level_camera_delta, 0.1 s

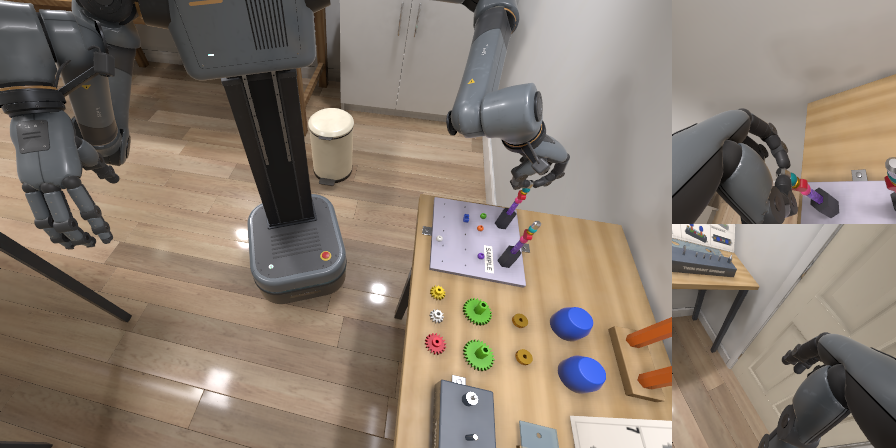R -356 361 299, 0 100 0, 21 0 -98, 96, tips 17 -13 122, 29 106 124, 6 107 125, -18 107 121. L 387 489 442, 7 100 0, -95 7 -29, 1, tips 17 -33 107, 25 -56 109, 6 -45 63, -14 -42 57. Base. Camera 639, -2 81 58, 100 2 0

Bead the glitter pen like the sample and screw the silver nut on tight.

R500500500 L503501500500539500499t501496499i500504498m500500500r500500500 B500500500
